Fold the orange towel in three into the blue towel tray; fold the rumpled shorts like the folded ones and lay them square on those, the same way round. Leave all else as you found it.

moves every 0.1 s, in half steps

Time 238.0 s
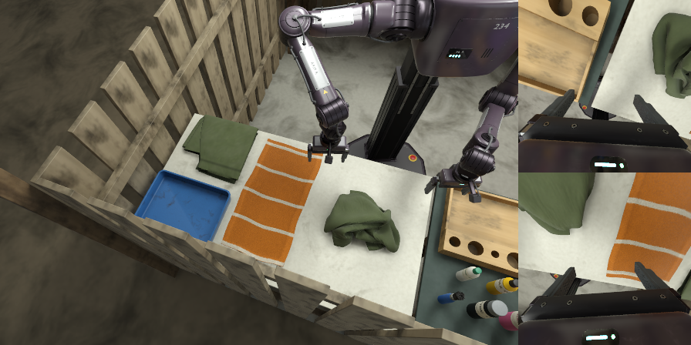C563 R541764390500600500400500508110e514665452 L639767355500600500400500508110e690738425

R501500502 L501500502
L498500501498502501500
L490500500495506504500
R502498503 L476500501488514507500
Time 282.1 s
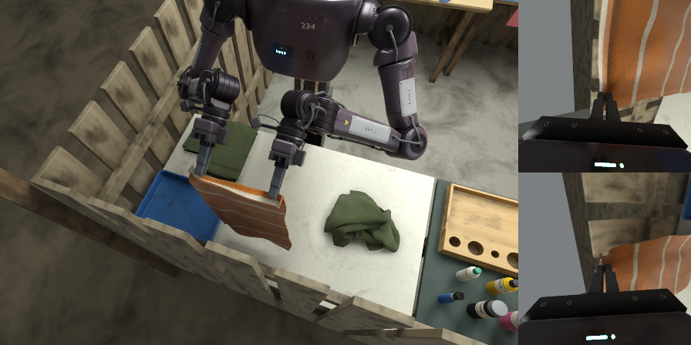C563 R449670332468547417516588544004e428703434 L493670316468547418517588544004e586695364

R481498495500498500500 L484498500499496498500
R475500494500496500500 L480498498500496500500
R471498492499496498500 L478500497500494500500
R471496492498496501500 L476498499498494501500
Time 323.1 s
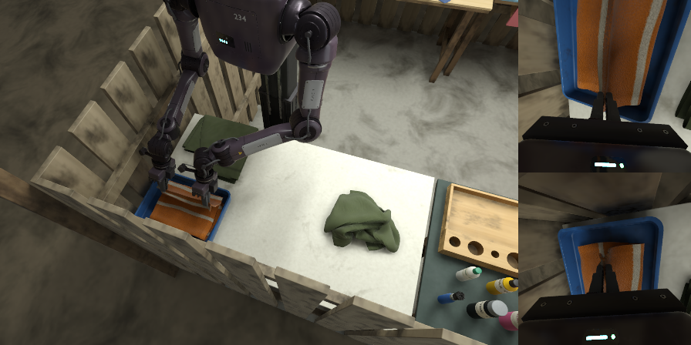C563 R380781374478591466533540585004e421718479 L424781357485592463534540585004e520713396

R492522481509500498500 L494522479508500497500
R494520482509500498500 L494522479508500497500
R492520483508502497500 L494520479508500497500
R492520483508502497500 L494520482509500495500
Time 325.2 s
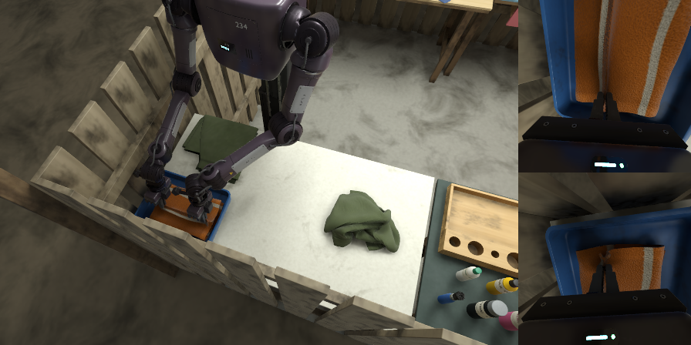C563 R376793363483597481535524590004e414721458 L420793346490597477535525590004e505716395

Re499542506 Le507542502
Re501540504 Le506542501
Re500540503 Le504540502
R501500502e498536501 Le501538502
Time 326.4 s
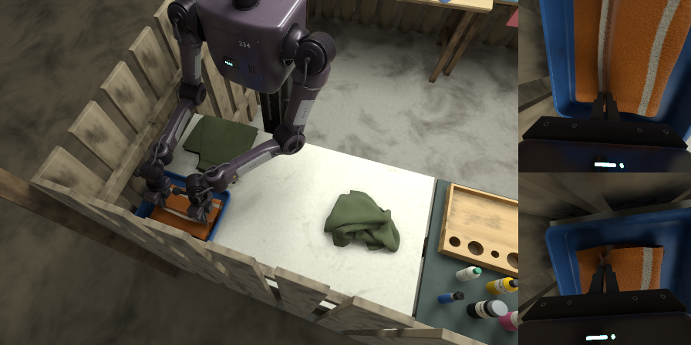C563 R376793363484597481535524590004e415737460 L420793346491597478536524590004e507733397

R498510491509500495500 L501510492511500494500
R495512491513500494500 L499512488514500492500
R495512491513500494500 L498512491515500493500
R497510492513500494500 L501510492513498494500
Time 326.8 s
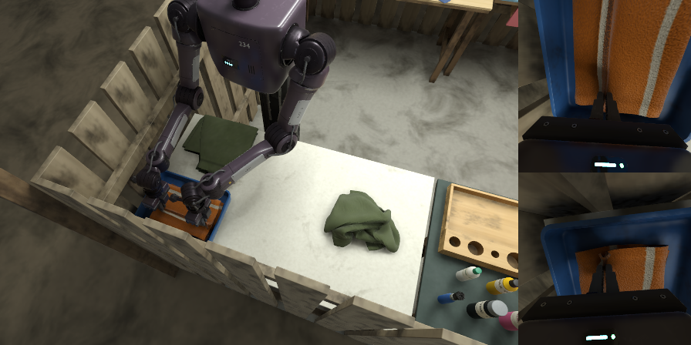C563 R375796361488599490536514592005e413734452 L419796344495599488536513592004e500730395

R498508494513500494500 L502512493513500494500
R498508497511500494500 L502510496512500493500
R499510498511500494500 L502508499511500494500
R500510500511500494500 L503510500511500494500
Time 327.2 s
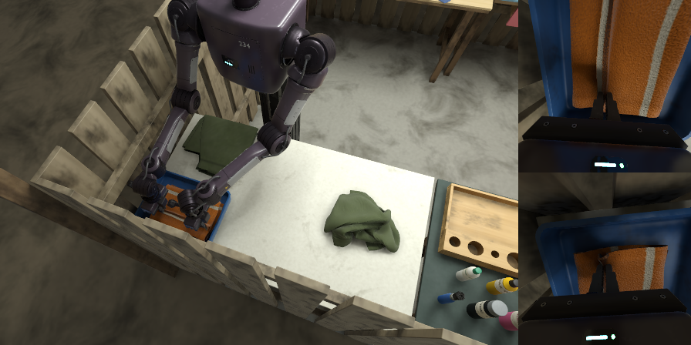C563 R375798360493600498536504593005e412730445 L419797343499600496536504593004e494726393

R500508500509500495500 L503510500509500495500
R498506501506500498500 L503506500506500498500
hold
hold
R500506503
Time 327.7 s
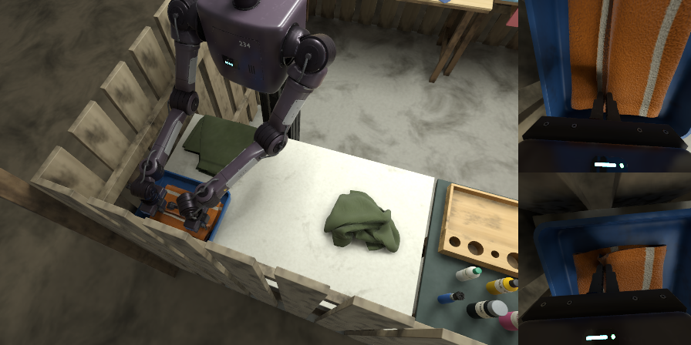C563 R375798360495600501536501593005e411728442 L419798343500600500537500593004e492724392

R500506503500502500510 L503504500502500499510
R500504503500502500509 L503504500502500499509
hold
hold
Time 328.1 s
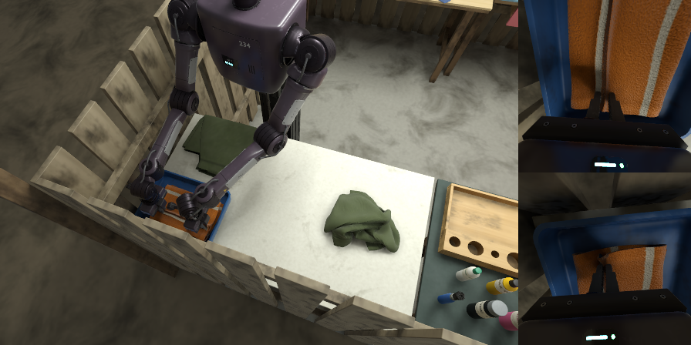C563 R375798360495600501537501593005e411728442 L419798342500600501537499593014e491723392

hold
hold
hold
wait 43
R500502500500500500507 L503502500500500500506
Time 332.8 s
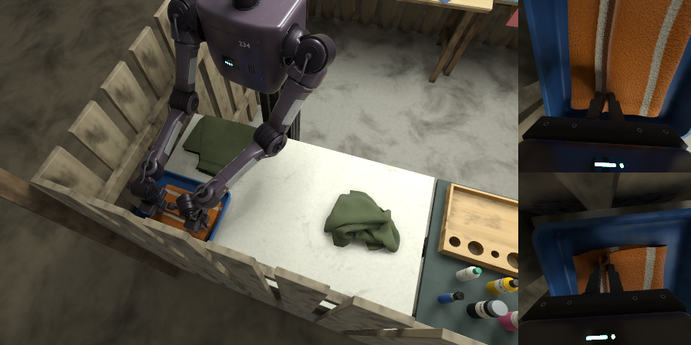C563 R375798360495600502537500593013e411728442 L419798342500600501537499593013e491723392

R500502497 L500502497
R498500494500500500514 L499502493500500500514
R497500492 L499502493
R498502494500500500507 L498502494500500500521
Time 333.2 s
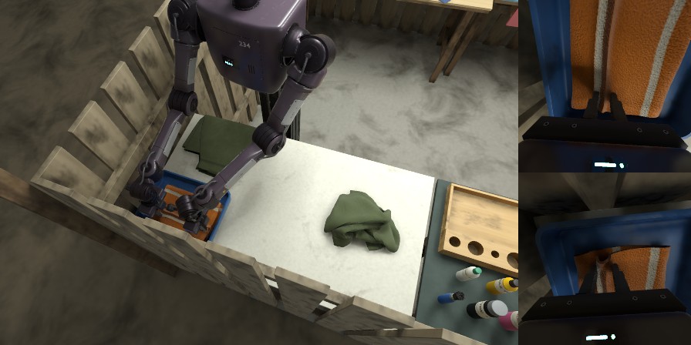C563 R374798358495600502537500593033e410727440 L419798341500600501536499593027e490722391

R499500493 L498502494
R499500493500500500506 L498500494498500501506
R498500494 L498502494
R498500494 L498502494
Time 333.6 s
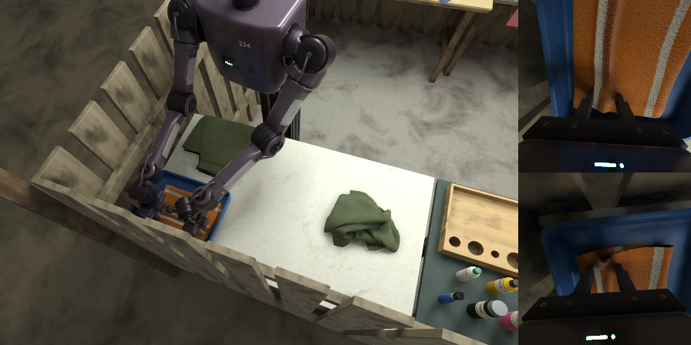C563 R374798357495600502537500593040e410726438 L418799340500600501536499593040e489721389

R498502494 L498500494
R499502496
L502502499
hold
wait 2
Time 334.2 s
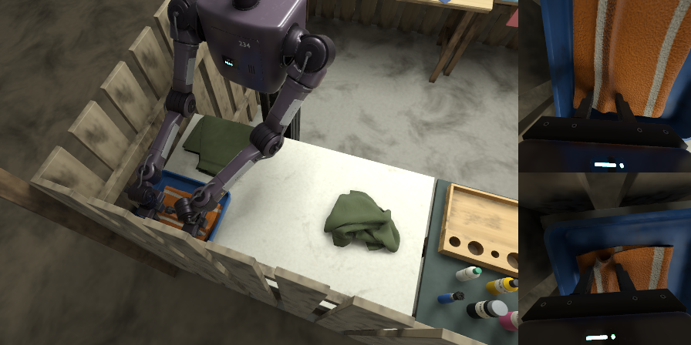C563 R373798356495600502537500593040e409725437 L418798339500600500536500593040e489720389

R500494500498500501500 L502496499
R500488500 L500488500497500500500
R501484502497500502500 L501484502496500501500
R502480503494500502500 L502482503494500502500
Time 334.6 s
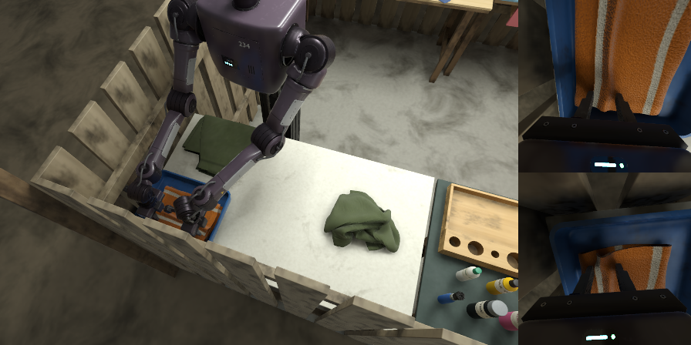C563 R373796356494600500537502593040e410726439 L418796338500600498536502593040e490721389

R502478503494500502500 L503478500494500502500
R501476502494500502500 L501476502494500502500
R501476502494500502500 L501474502494500502500
R504474505494500502504 L504474505494500502504
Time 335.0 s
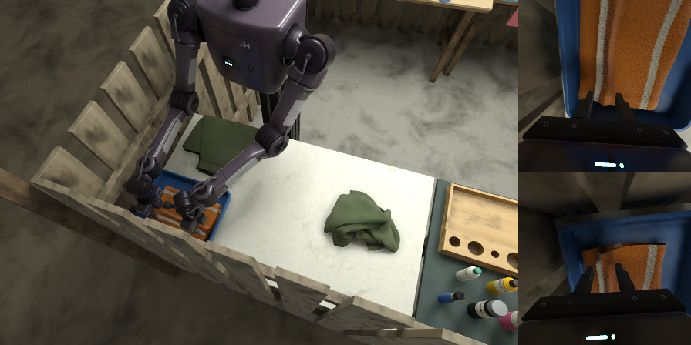C563 R373790356492600495537507593040e411729442 L418790339498600494536506593040e493724391

R507470509492500503500 L507470509492500503500
R510466513492500503508 L510468513492500503509
R512464516491500505500 L511464514491500505500
R514462517491500505510 L514462517490500503514
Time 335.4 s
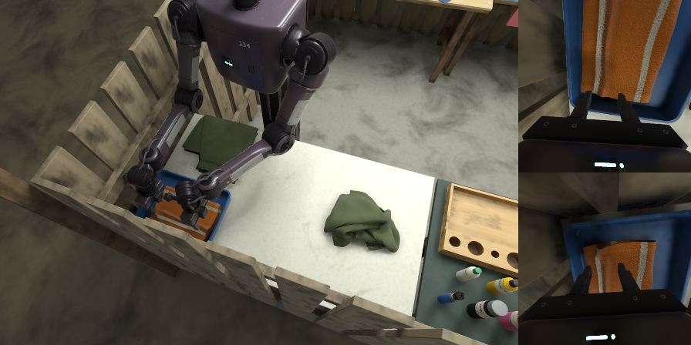C563 R375783359489599489536515592054e413732448 L420783341495599487536514592054e498728395

R516460520490500503500 L516460520490500503500
R519458524488500504506 L517456522488500504506
R520456525487500506500 L520454525488500504500
R519456524488500504500 L518456526488500504500
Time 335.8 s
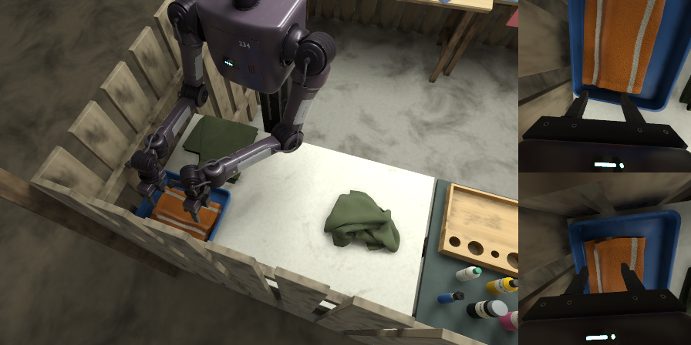C563 R379773364486597479536524590060e417736457 L424773346492597478536523591060e506733399

R512472516494500502500 L512472516492500503500
hold
hold
hold
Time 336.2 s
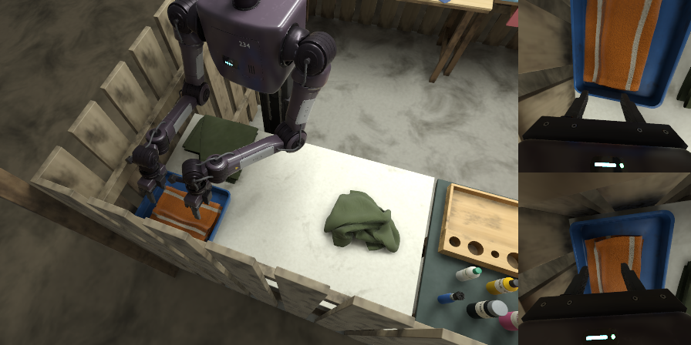C563 R380771365486596478536526590060e418737460 L424771347491597476535525590060e508734399

hold
hold
R501496502 L501496502
R501484502e499488498 L501486502e497488500
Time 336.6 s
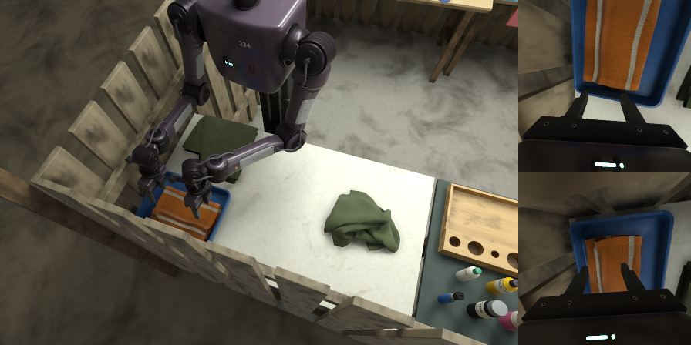C563 R380770365486597478536526590060e418737460 L424770347491597476535525590060e508734400

R501468502e499470498 L501468502e499470498
R501454502e499458498 L501454502e499458498
R501446502e499456496 L501446502e497456500
R501450502e500458497 L501450502e497458500
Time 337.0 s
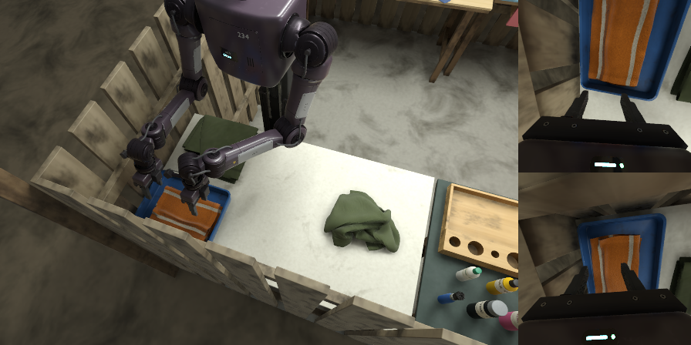C563 R380759365486596478536526590060e418729460 L424759347491597476535525590060e508726400

R501458502e499458498 L501458502e497458500
R501462502e500458500 L501464502e499458498
R501460502e500458500 L501460502e499458498
R501464502e500460500 L501464502e502460499
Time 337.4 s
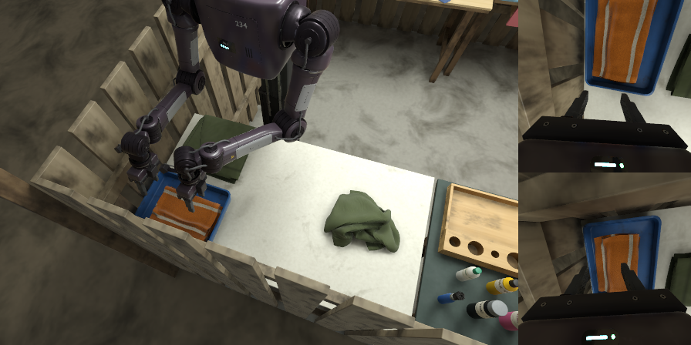C563 R380751365486597478536526590060e418720459 L424751347491597476535525590060e508717400

R501476502e501464502 L501476502e503464498
hold
hold
hold
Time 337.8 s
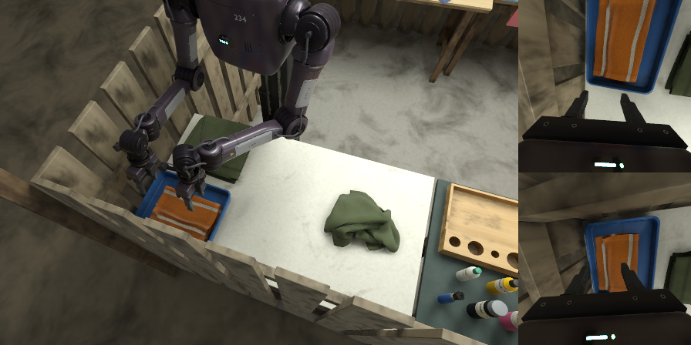C563 R380749365486597478536526590060e418716460 L424749347491597476535525590060e508713400

L501498502
hold
B498501500
B491503501
B478506503
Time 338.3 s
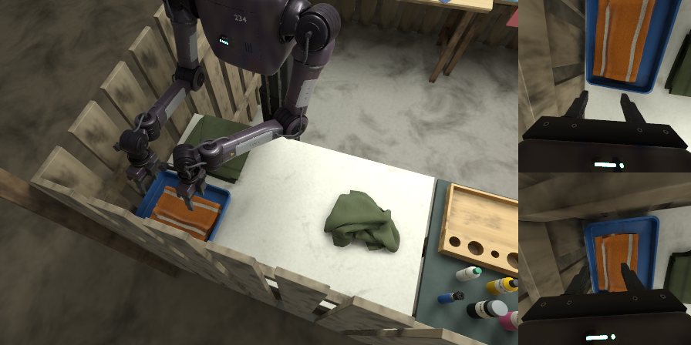C563 R381749365486597478536525590060e419716461 L425749348491597476535525590060e510713401

B465510504
B454513505
B447515506
B442516507
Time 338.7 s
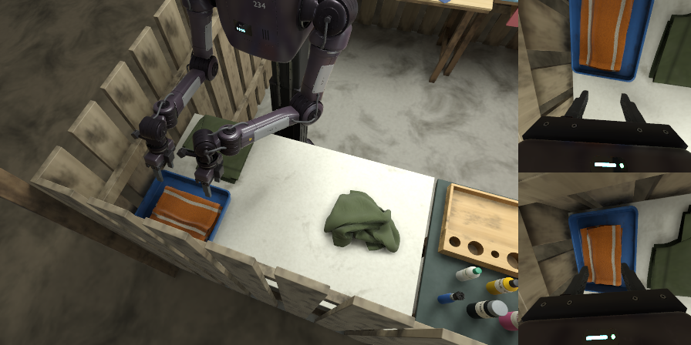C563 R397749378486597478534526590060e433716474 L441749361491597476534525591060e525713415

B441517506
B442517506
B447515506
B453513506
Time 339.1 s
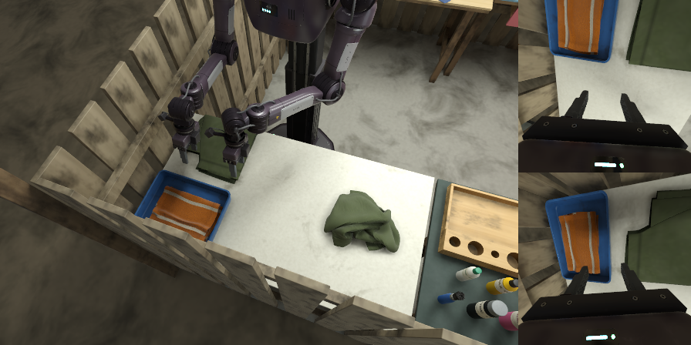C563 R417748395486596477532526591060e452716491 L462749379492597476532525591060e544713434

B462511505
B474508503
B486504501
hold
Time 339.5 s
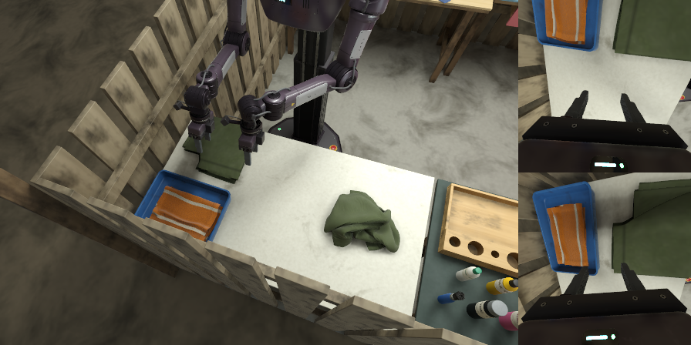C563 R428748404486596477531526591060e461716500 L473748388492597476531526592060e554713444

R496504498500500500500
hold
hold
hold
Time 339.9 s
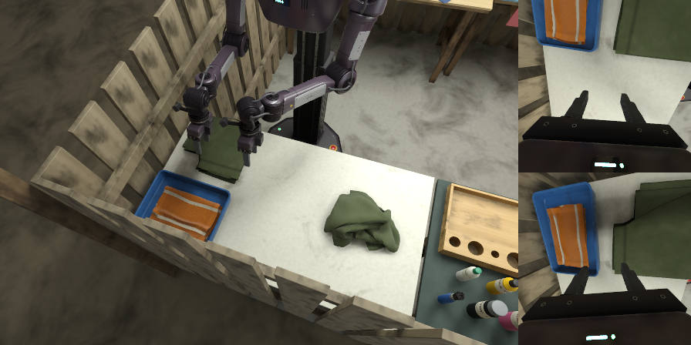C563 R426749403487596477531526591060e460716500 L472749387492597476531525592060e553713444

hold
hold
hold
hold
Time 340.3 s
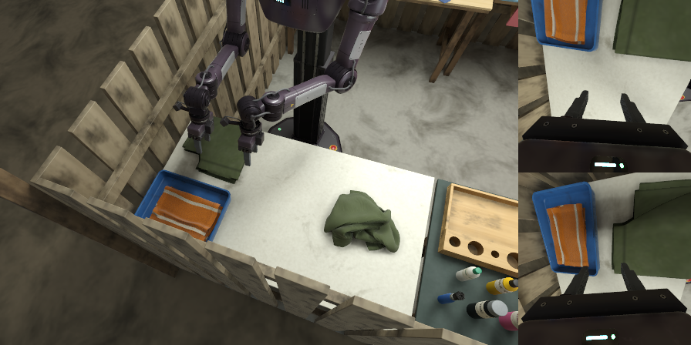C563 R427749403486596477531526591060e460716500 L472749388492597476531525592060e554713444

hold
B501502500
B502508501
B505517503
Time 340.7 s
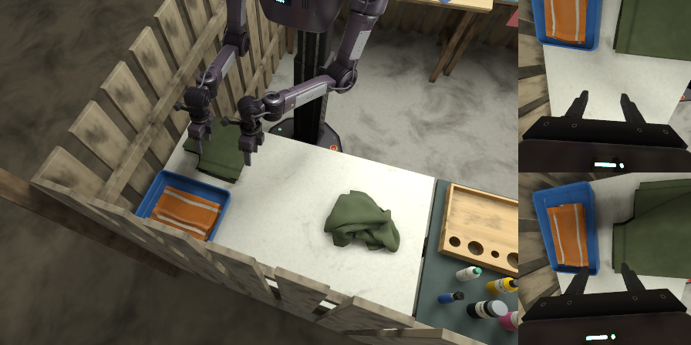C563 R427749403487596477531526591060e461716499 L473749387492597476531525592060e555713443

B508527504
B510535505
B512542506
B514549508
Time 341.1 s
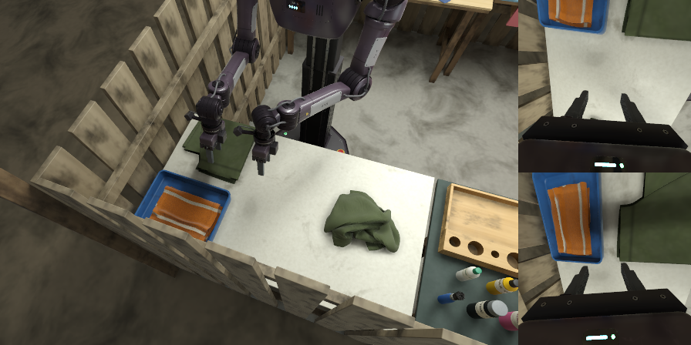C563 R441749390487596477530526592060e473716488 L486749376493597476530525592060e567713433

B516554508
B517558509
B518561509
B518564510
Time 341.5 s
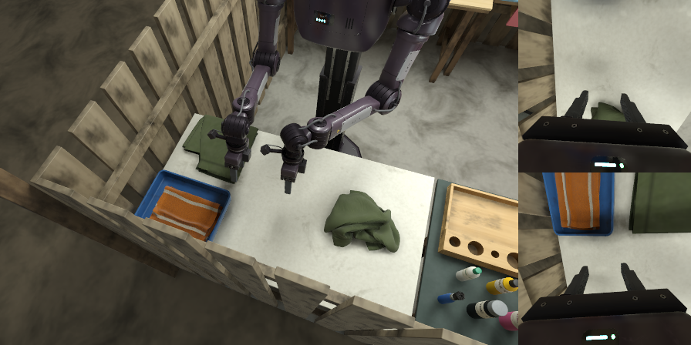C563 R463749370488596477527526593060e493716468 L509749357493597476527525593060e588713416

B518564510
B518564510
B518561509
B517558508
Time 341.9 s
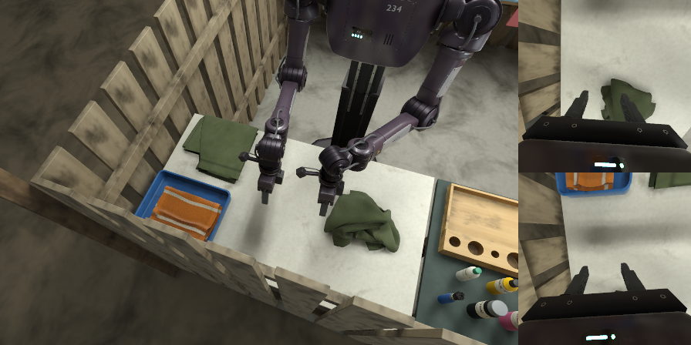C563 R489749348488596476525526593060e516716447 L536749336494597475524525594060e613713398

B515554508
B514549507
B512542506
B510534505
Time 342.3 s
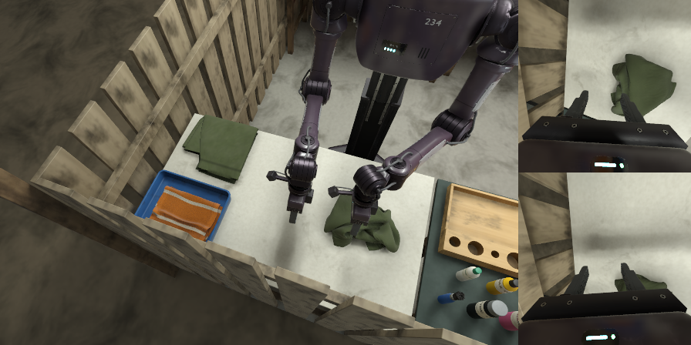C563 R510749332488596476523526594060e534716432 L556749321494597475522525594060e632713385

B507526504
B505518503
B503509502
hold
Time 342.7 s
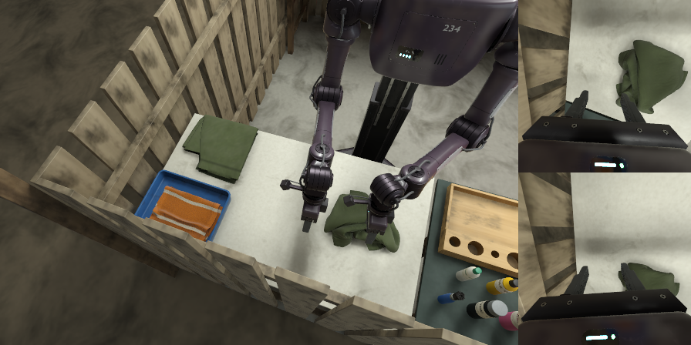C563 R518749326489596476522526594060e541716426 L565749315494597475521525594060e639713380

hold
hold
hold
hold
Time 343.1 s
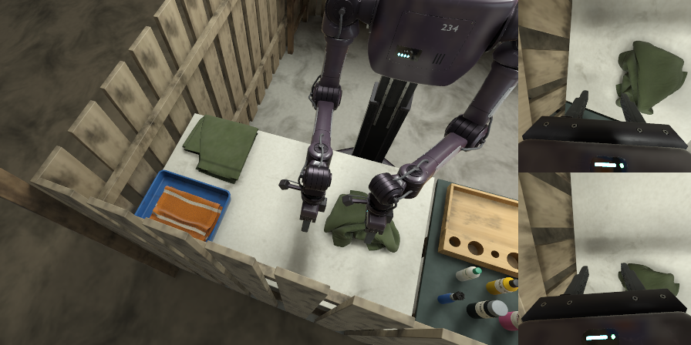C563 R517749326489596476522526594060e541716426 L564749316495597475521525594060e639713380

L503502500
R500510503e499510498 L501510502e499510498
R500524503e499524498 L500524503e499524498
R501540502e500536500 L501538502e500536500
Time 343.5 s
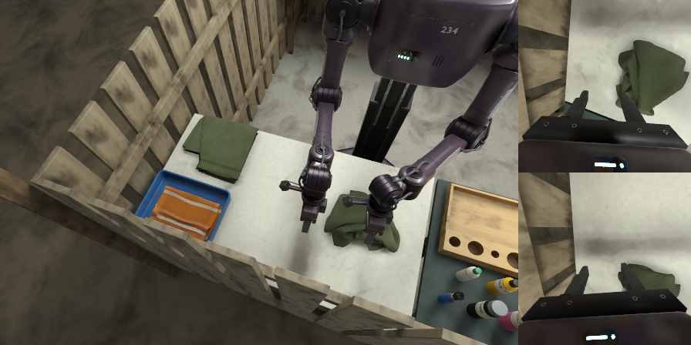C563 R517751326489596476522526594060e541718426 L564752316495597475521525594060e639715380

R501548502e500540500 L501548502e502540499
R501550502e500542500 L501552502e502542499
R501544502e500542500 L501544502e500542500
R501542502e499542498 L502540503e499542498
